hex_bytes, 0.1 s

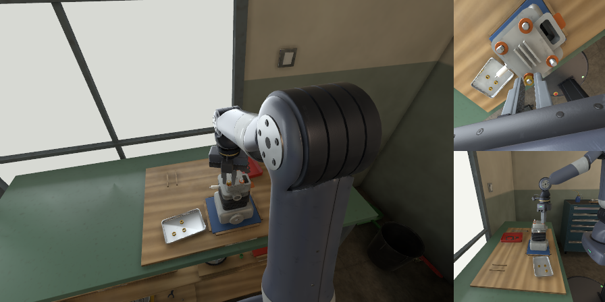R 7 522 460, 1 100 -1, 99 -1 -15, 17. Base. Camera 757, 0 65 76, 100 0 0

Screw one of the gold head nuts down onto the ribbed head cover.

803800804808807AD9FCD800800800
